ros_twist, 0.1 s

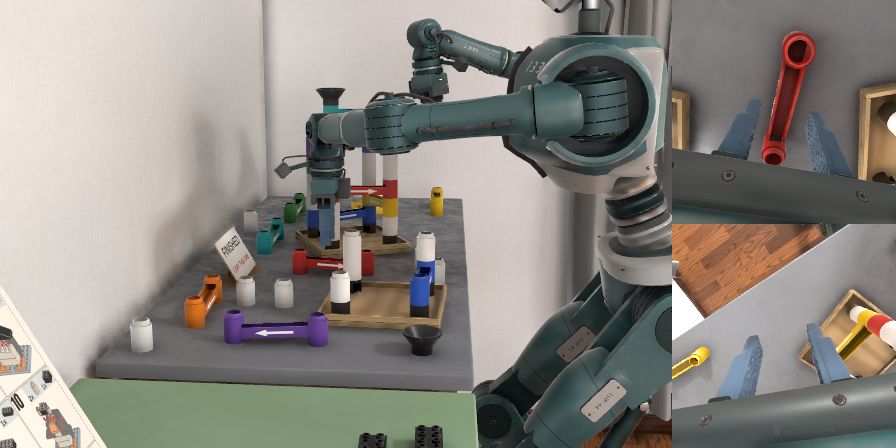R 288 -414 248, -13 5 -99, 32 95 1, 45. L 491 -100 76, 0 0 -100, 0 -100 0, 45. Base. Camera 269 1616 486, 12 -97 -22, -99 -12 -1

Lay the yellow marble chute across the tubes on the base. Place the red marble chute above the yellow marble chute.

right_twist: {linear: {x: -0.002, y: -0.223, z: -0.081}, angular: {x: -0.08, y: -0.09, z: -0.92}}
right_gripper: {position: 0.045}
left_twist: {linear: {x: 0.000, y: -0.004, z: 0.001}, angular: {x: 0.00, y: 0.00, z: 0.00}}
left_gripper: {position: 0.045}
cmd_vel: {linear: {x: 0.000, y: 0.000}, angular: {z: 0.00}}
